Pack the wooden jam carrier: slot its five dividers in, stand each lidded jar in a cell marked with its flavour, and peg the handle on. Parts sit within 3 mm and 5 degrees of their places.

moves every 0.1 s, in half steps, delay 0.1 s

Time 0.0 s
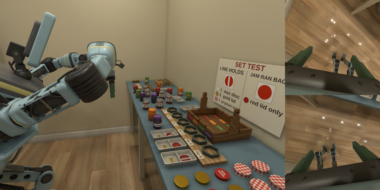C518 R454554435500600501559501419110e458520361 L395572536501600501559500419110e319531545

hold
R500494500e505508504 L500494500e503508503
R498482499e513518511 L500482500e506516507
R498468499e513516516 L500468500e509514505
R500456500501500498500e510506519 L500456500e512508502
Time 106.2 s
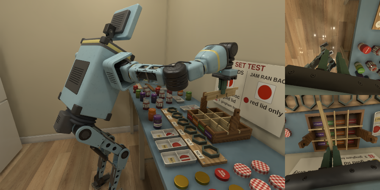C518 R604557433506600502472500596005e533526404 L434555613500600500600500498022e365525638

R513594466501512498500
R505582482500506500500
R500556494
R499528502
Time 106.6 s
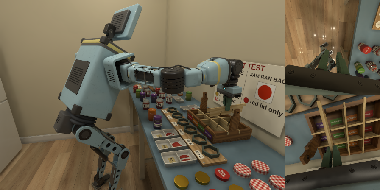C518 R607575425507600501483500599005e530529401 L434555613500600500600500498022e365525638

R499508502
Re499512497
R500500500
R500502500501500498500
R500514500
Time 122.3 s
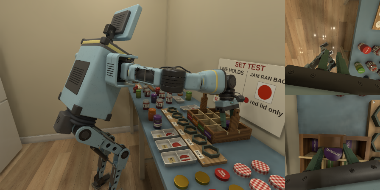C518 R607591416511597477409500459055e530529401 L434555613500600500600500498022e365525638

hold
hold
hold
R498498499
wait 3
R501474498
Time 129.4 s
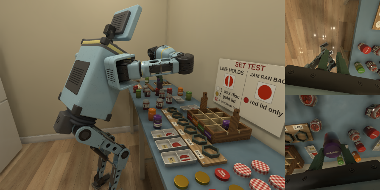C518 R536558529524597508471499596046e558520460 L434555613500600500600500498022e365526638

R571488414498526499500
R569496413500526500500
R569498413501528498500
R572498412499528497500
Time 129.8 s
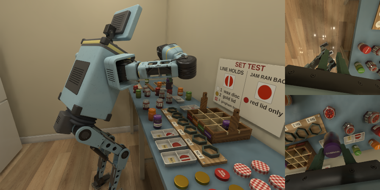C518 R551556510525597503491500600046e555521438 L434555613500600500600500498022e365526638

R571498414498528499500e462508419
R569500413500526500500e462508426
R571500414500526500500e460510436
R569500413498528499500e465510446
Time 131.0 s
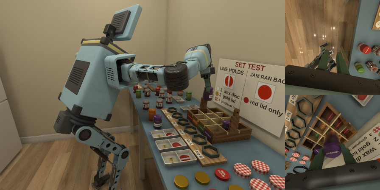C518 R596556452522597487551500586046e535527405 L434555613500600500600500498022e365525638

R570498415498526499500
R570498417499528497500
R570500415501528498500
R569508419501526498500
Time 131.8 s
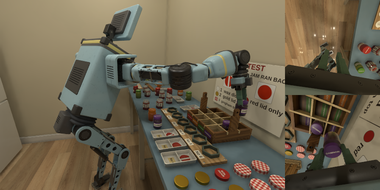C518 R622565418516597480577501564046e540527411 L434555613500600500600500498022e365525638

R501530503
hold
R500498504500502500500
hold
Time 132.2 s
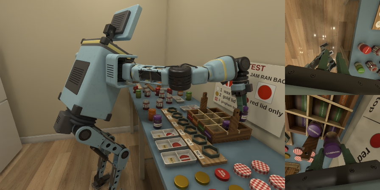C518 R623570418516597480577501563046e540528411 L434555613500600500600500498022e365525638

R499498502
R499502502
R500520500
R501542498501500498500
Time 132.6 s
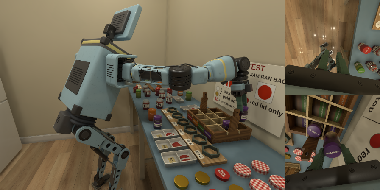C518 R623571418516597479578500563046e540528411 L434555613500600500600500498022e365525638

R501558498
R498562499
R498554499
R498542499
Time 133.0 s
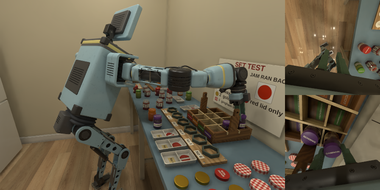C518 R623582418517596480578500563046e539530410 L434555613500600500600500498022e365525638

R500532500
R500526500
R500514500
hold
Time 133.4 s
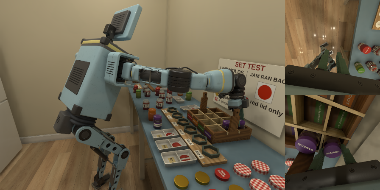C518 R623590418517596480578500563046e539531410 L434555613500600500600500498022e365525638

hold
R499504502499500502510
R499504502499500502509
hold
hold
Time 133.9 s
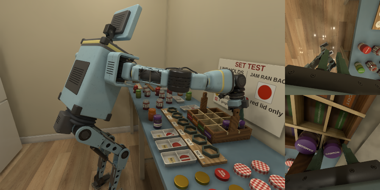C518 R623590418516596479578500563055e540532411 L434555613500600500600500498022e365525638

hold
hold
R500472500
R499446504500498500513
R497432520501492498500
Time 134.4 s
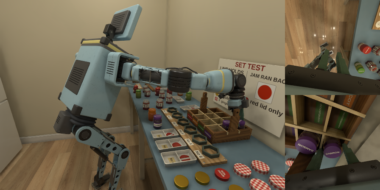C518 R623588418516596479578500563055e540531411 L434555613500600500600500498022e365525638

R494432543499486497500
R489454575497476497500
R486484599495466496500
R482498609495462496500
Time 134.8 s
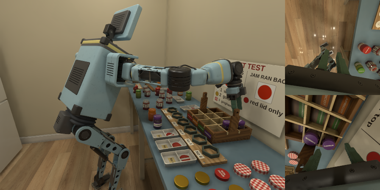C518 R621575428520596480571499571068e539529410 L434555613500600500600500498022e365525638

R482500611497462497500
R481500613497462497500
R483500613498462495500
R483500613500462496500e523498530
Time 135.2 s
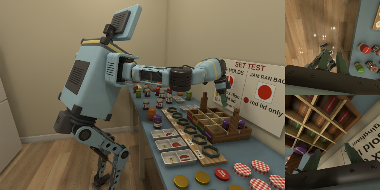C518 R618575448528595483551500586068e542530413 L434555613500600500600500498022e365525638

R482500611500462496500
R481498613500462494500
R481500613500464494500
R481500613500462496500
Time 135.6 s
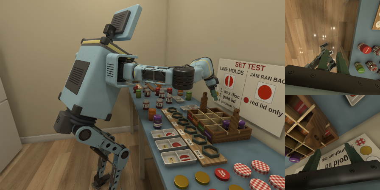C518 R614575476536593492521500598068e547531420 L434555613500600500600500498022e365525638

R481498613500462496500
R481498613500462494500
R481498613502462494500
R481500613502464494500e520500555
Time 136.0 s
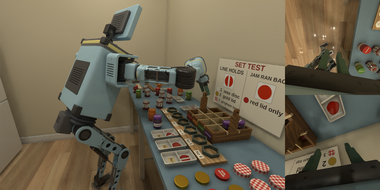C518 R611574497540592501496500600068e552533431 L434555613500600500600500498022e365525638

R480500614502462494500
R480498614502462494500
R478498614502462494500
R478500614505462493500
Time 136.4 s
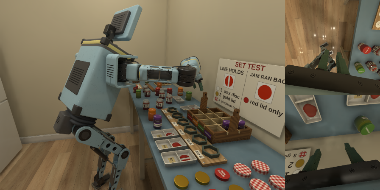C518 R606574525542590515465500594068e557533445 L434555613500600500600500498022e365526638

R480500610504464495500
R480510597504468495500
R482522581503472497500
R490538550503482499500
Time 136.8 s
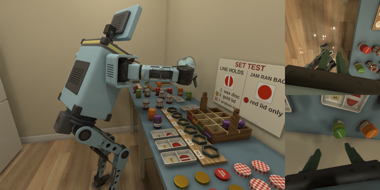C518 R602575549540587528442500581068e559535460 L434555613500600500600500498022e365526638

R497542520
R499530502
R500510500501500498500e500494496
R500500500e500492496
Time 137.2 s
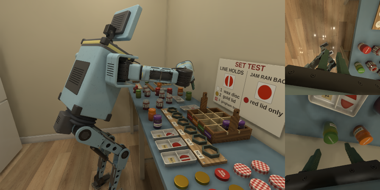C518 R601582555538587532435500576068e558539464 L434555613500600500600500498022e365526638

hold
hold
R502514501
R502530501
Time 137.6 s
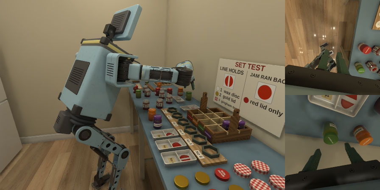C518 R601582555538586532435500576068e558538464 L434555613500600500600500498022e365525638

R500540500
R500538500
R500532500
R499526502
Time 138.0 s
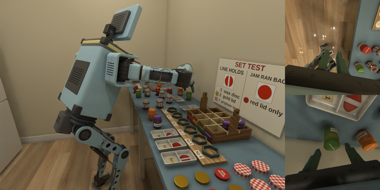C518 R601590555538587532435500576068e558541464 L434555613500600500600500498022e365525638

R500514500
hold
hold
R500500500
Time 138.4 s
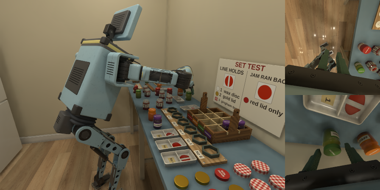C518 R601593555538587532435500576068e558543464 L434555613500600500600500498022e365525638

R500500500500500500460
R500500500500500500460
R500500500500500500460
R500500500500500500460
R500502500500500500490
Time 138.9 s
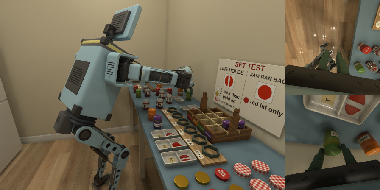C518 R601593555538586532435500576046e558543464 L434555613500600500600500498022e365525638

R502502501500500500490
R502502501500500500490
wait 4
R502478501
R503450499
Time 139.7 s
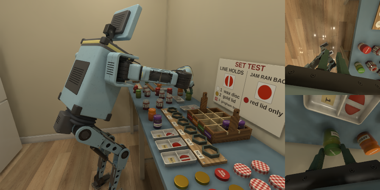C518 R601593555538587532435500576046e558543464 L434555613500600500600500498022e365525638

R504424484500506500500
R505418463500512500500
R514436430500522500500
R519464405500530500500
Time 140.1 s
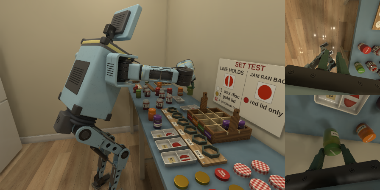C518 R602578550540587530440500580046e558537461 L434555613500600500600500498022e365525638

R521480393500534500500e492484424
R522482391500536500500e489484427
R521482388500536500500e485486428
R520484390500534500500
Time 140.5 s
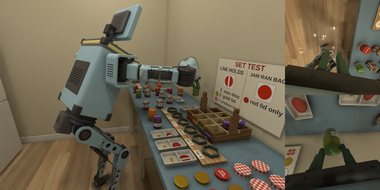C518 R606574529546587520460500592046e557534446 L434555613500600500600500498022e365525638

R520486390500534500500
R520484390498536499500
R520482390498536499500
R518484389500534500500
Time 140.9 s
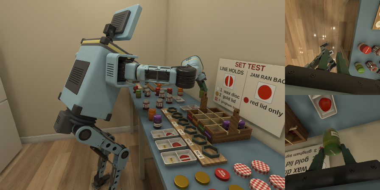C518 R611570502550587506488500599046e552532431 L434555613500600500600500498022e365525638

R518484389500534500500
R518484389500536500500
R518484389500536500500
R518484391498534499500
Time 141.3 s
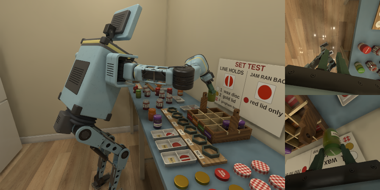C518 R614567481550587494512500599046e546530420 L434555613500600500600500498022e365525638

R518482391498534499500
R518482389500536500500
R517484389500536500500
R517486393498534499500
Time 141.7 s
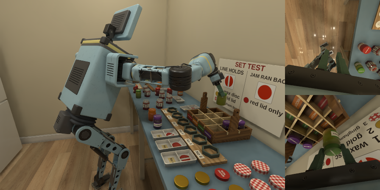C518 R618564457546587482537500593046e541529412 L434555613500600500600500498022e365525638

R514498407498530499500
R511514425500524500500
R506530455500514500500
R500536483
